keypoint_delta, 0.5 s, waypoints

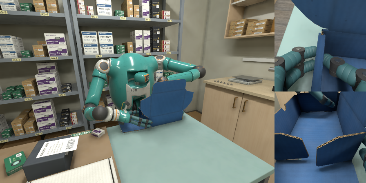R 20 356 643, 87 33 36, 38 -1 -92, 126, tips 0 -82 143, 12 70 148, -12 69 149. L 234 360 687, 30 65 -70, -92 0 -40, 3, tips 0 9 142, 12 -10 144, -12 -12 144. Base. Camera 392, -1 30 95, 100 3 0

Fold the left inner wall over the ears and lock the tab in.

R500500500502500500501501499t500503501i500502499m500503499 L503501506501491492493492488t500479488i500517492m500518492 B500500500
